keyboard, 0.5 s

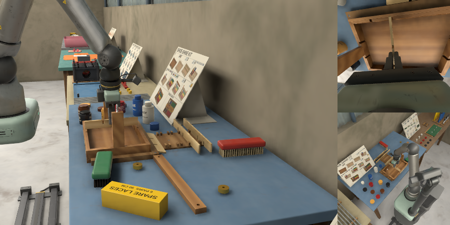R -197 365 1151, -4 98 17, 27 17 -95, 4. Base. Camera 441, 0 28 96, 100 0 0

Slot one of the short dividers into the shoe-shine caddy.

> d1 f10 x4
